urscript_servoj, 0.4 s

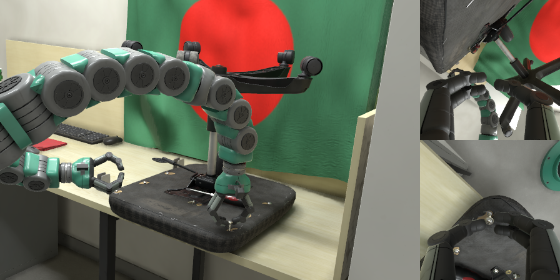R joints 26 19 4 12 -4 24 -158, 656 -582 81, 0 0 -100, -60 80 0, 11, tips 0 -14 130, 12 14 131, -12 14 131. L joints -9 17 -29 29 5 -30 -101, 680 -235 152, 58 -82 1, 58 42 70, 11, tips 0 15 130, 12 -13 131, -12 -14 131. Camera -406 -931 591, 90 36 -25, 39 -92 7
servoj([0.4538, 0.3383, 0.0693, 0.2138, -0.0763, 0.4234, -2.7633]) # right
rq_move(233) # right
set_thumb([0.000, -0.014, 0.130]) # right
set_index([0.012, 0.014, 0.131]) # right
set_middle([-0.012, 0.014, 0.131]) # right
servoj([-0.1638, 0.2918, -0.5081, 0.5132, 0.0875, -0.5298, -1.7646]) # left
rq_move(233) # left
set_thumb([0.000, 0.015, 0.130]) # left
set_index([0.012, -0.013, 0.131]) # left
set_middle([-0.012, -0.014, 0.131]) # left

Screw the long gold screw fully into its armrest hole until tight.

servoj([0.4323, 0.3400, 0.0882, 0.2103, -0.0995, 0.4232, -1.9398]) # right
rq_move(241) # right
set_thumb([0.000, -0.015, 0.130]) # right
set_index([0.012, 0.011, 0.131]) # right
set_middle([-0.012, 0.005, 0.131]) # right
set_index([0.012, -0.014, 0.131]) # left
